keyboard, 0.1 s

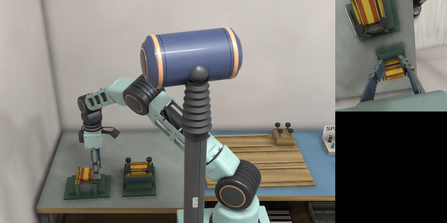R -269 1079 1375, 0 100 0, 7 0 -100, 51. Base. Camera 1170, 0 52 85, 100 1 0

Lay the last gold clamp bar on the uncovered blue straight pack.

> f1 x9
